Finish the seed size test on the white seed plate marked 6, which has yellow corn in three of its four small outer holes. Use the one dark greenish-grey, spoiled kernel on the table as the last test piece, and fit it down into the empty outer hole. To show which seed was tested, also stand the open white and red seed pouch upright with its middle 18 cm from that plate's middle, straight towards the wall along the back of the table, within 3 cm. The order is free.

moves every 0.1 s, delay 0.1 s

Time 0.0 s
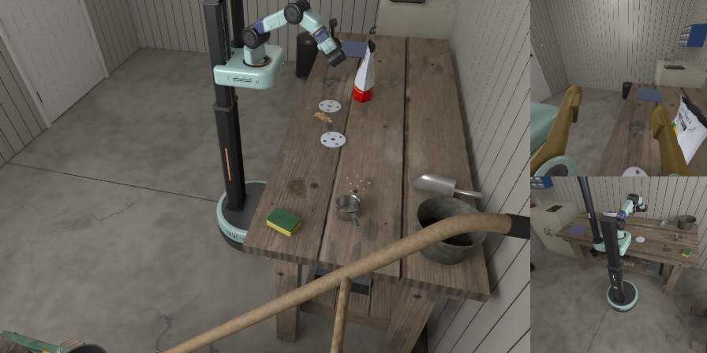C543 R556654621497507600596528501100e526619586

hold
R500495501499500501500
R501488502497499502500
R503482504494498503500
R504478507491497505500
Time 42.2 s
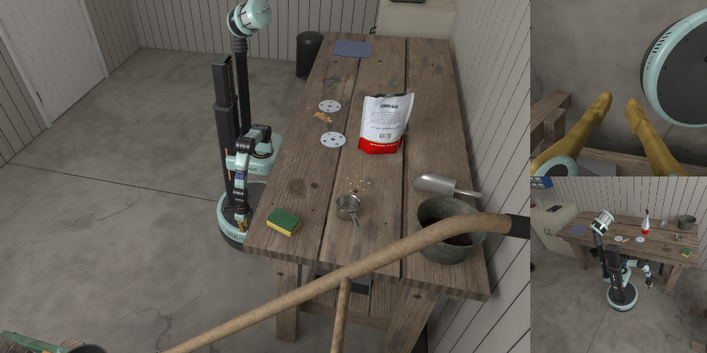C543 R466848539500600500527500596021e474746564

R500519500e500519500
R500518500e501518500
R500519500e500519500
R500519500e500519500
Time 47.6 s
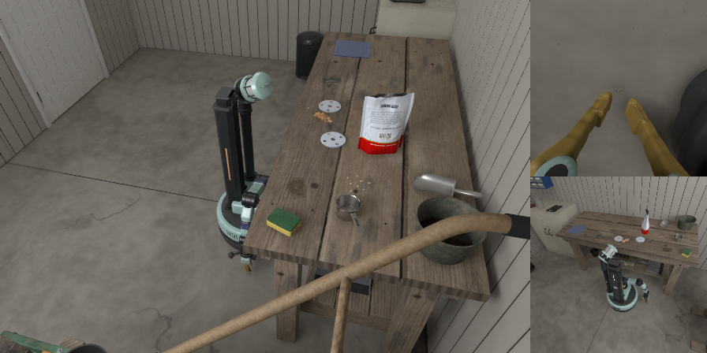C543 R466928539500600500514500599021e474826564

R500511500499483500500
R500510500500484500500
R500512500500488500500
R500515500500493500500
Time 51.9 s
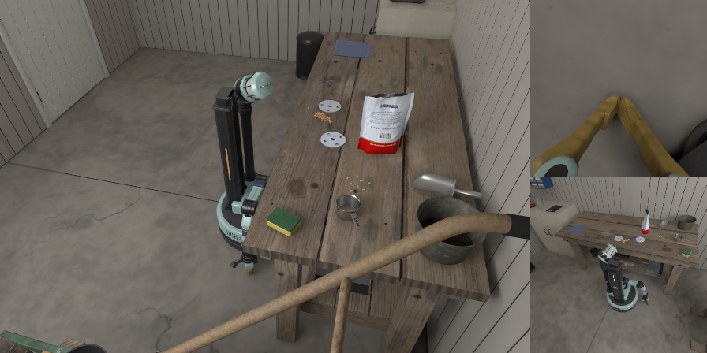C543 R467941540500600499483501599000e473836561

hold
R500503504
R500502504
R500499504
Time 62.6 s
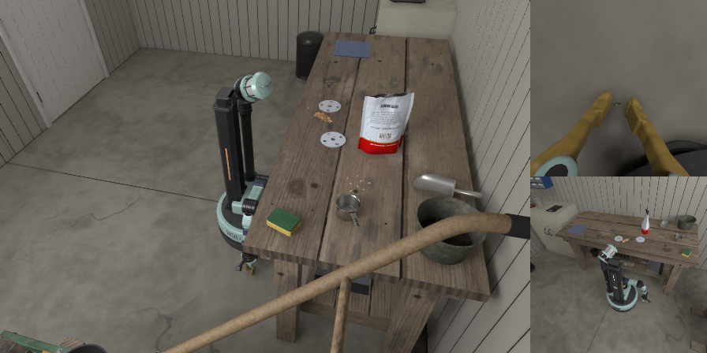C543 R468940541500600500435500576021e474834561

R502500501500484499500
R501499501500484500500
R501499501500483500500
R502500500500485500500
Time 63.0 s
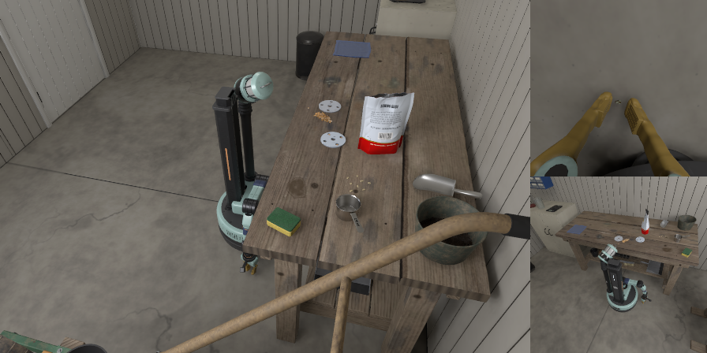C543 R468940542500600500419500559021e474834561

R501500500500491500500
hold
R500500500
R500500500500500500500
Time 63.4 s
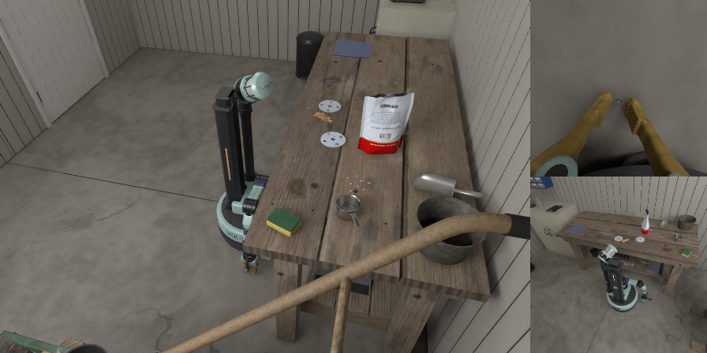C543 R469940542500600500411500546021e474834561

R500500500500500500488
R498501501
R497501501
R496501502
R496500502
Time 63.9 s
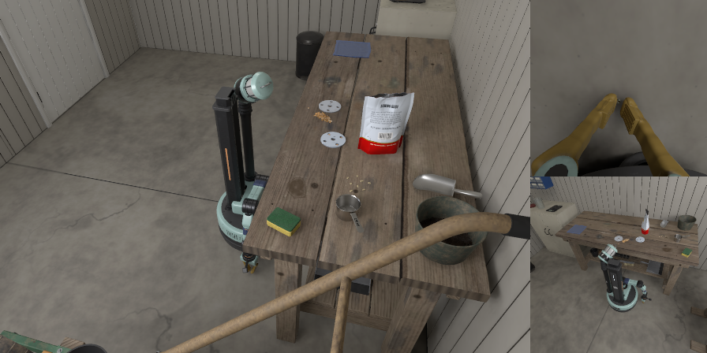C543 R468940542500600500411500546008e474834561

R498501501
hold
R500503500
R500504500
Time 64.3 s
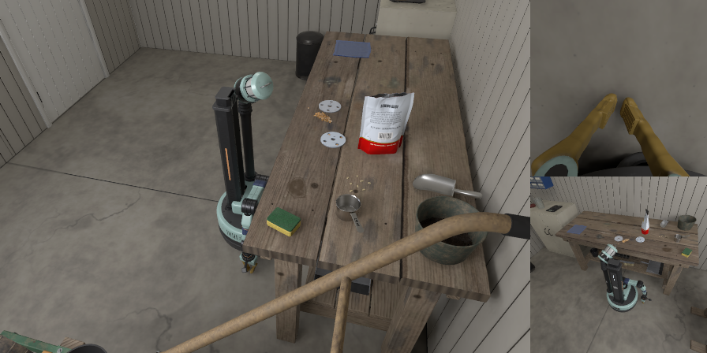C543 R467940543500600500411500546008e473834561

R500503500
R500503500
R501503500
R502503499
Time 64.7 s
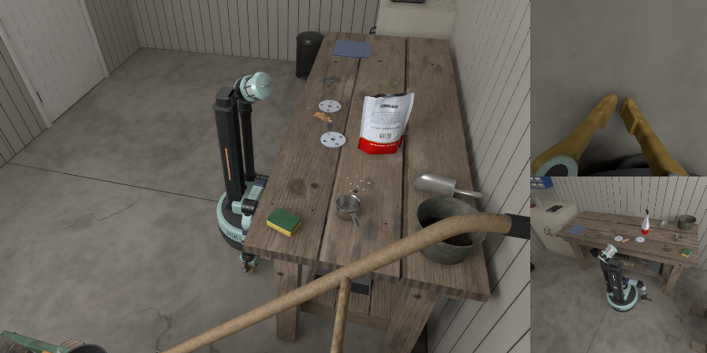C543 R467941542500600500411500546007e473835561

R503503499
hold
R501502500
hold
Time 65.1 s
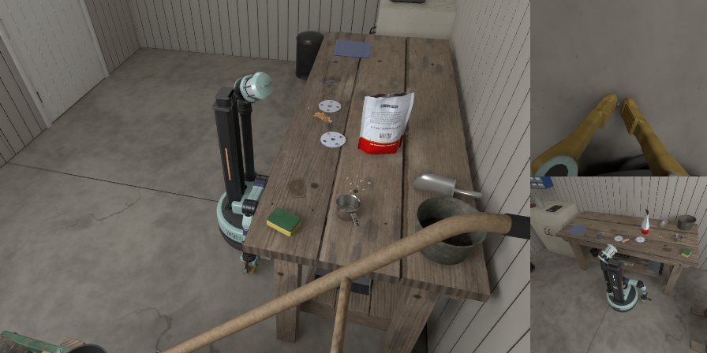C543 R468941542500600500411500546008e474835561

hold
hold
hold
hold
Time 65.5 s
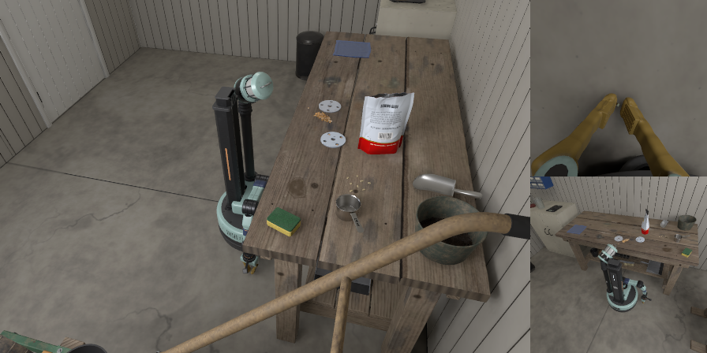C543 R468941542500600500411500546008e474836561

R500499500
R500498500
R500497500
R501496500500500500513
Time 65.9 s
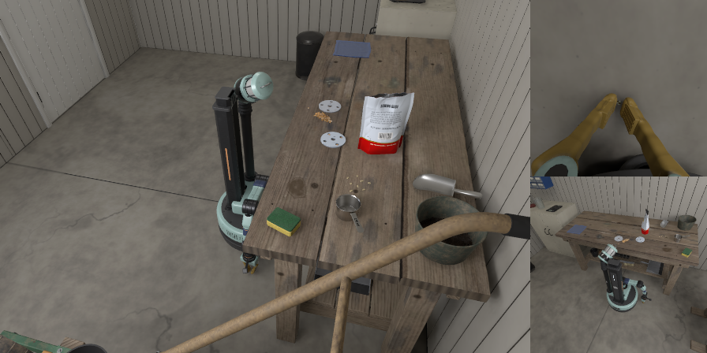C543 R468941542500600500411500546008e474835561

R501495499
R501494499
hold
hold
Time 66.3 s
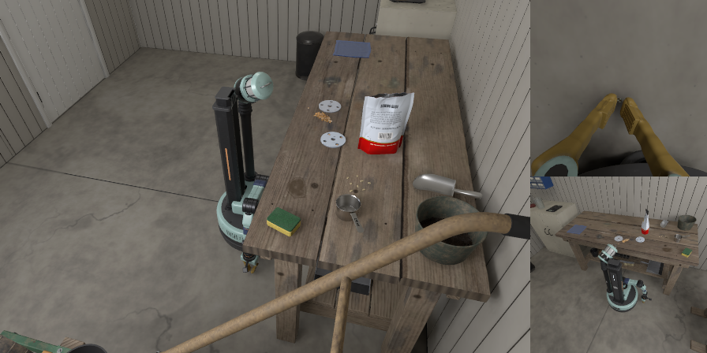C543 R468939542500600500411500546008e474833561

R500500500
hold
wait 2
R501502500500500500485
R503503499
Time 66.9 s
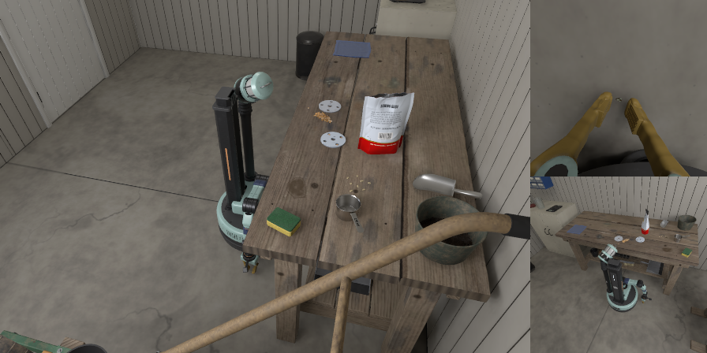C543 R468938542500600500411500546021e474833561

R503503499
R503502498
R502502499
hold
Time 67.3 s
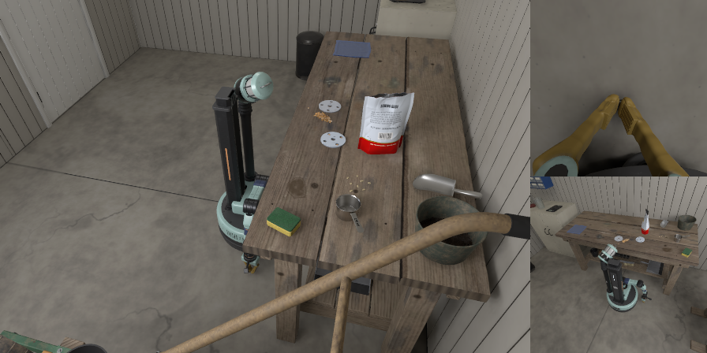C543 R470940541500600500411500546002e475834561

R500501500
hold
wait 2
R500501500
R500503500
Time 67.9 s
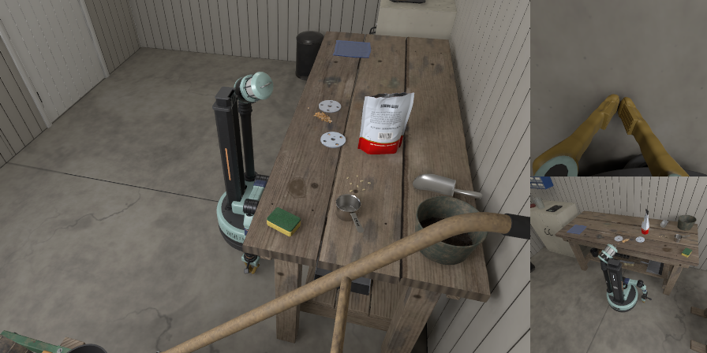C543 R470940541500600500411500546002e475835561

R499503500
R498502501
R498502502
R498502502
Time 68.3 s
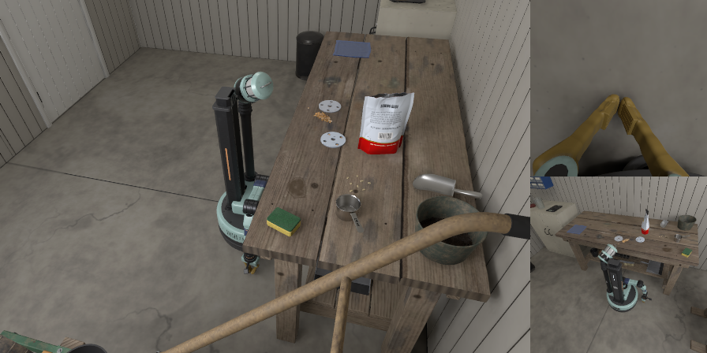C543 R469941541500600500411500546001e475835561

R497502502
R497503502
R498503502
R498503502
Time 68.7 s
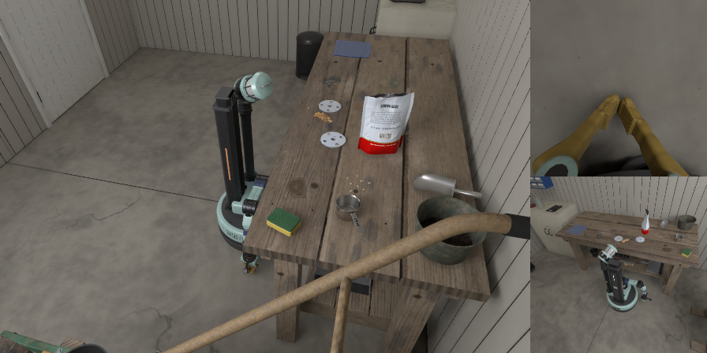C543 R468941542500600500411500546001e474835561

R498503502
R498503502500500500497
hold
hold
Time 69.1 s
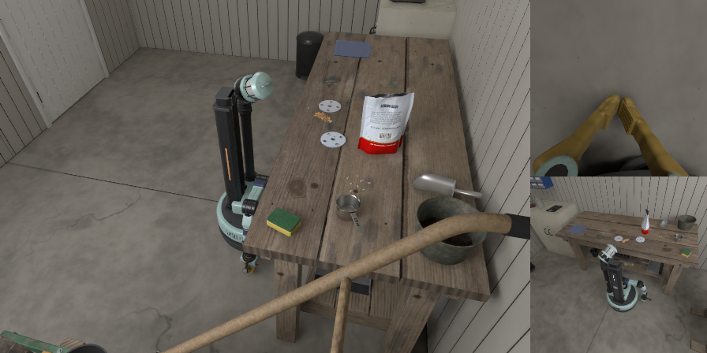C543 R468941542500600499411501546001e474835561

hold
hold
R499504502
hold
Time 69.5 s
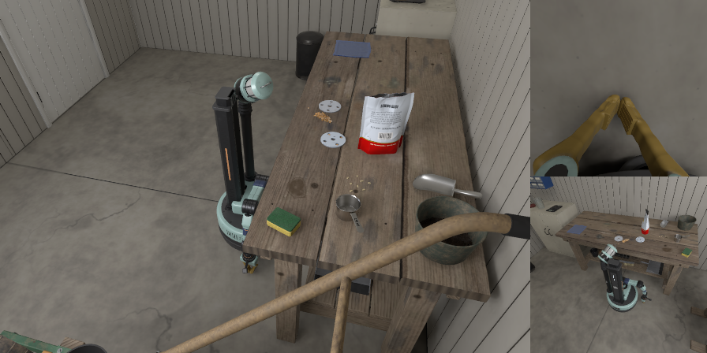C543 R468941542500600499411501546000e473835561

hold
hold
hold
hold
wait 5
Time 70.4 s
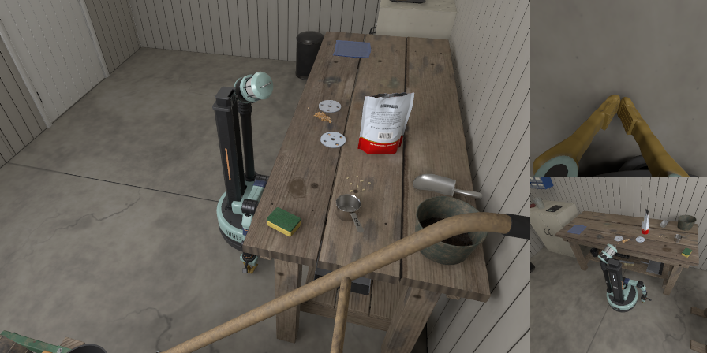C543 R468941542500600499411500546000e473835561

hold
hold
R501503501
R502503501501500500503
R502502500
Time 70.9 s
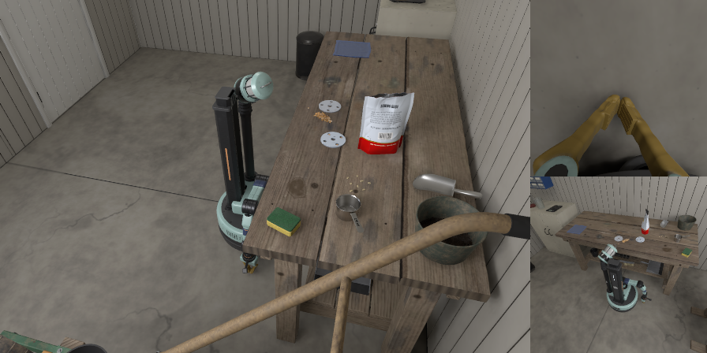C543 R468941542500600499411500546000e473835561

hold
hold
hold
hold
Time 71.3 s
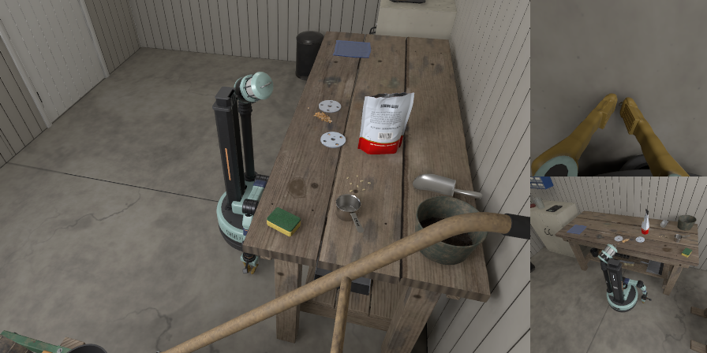C543 R468941542500600500411500546008e474835561

hold
hold
hold
R500502500
R499503501500500500503
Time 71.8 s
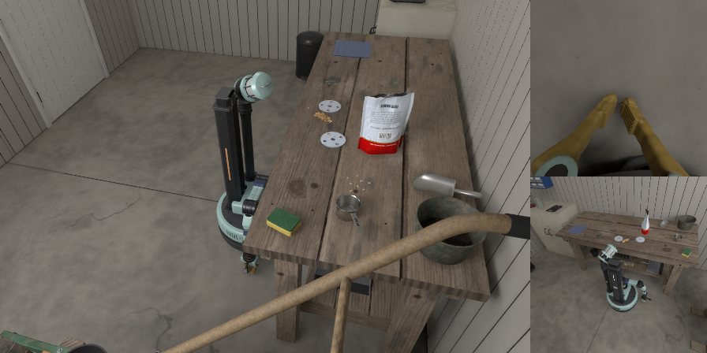C543 R468941542500600500411500546008e474835561

R499504501500500500503
R500504500500500500503
R499503501500500500497
hold
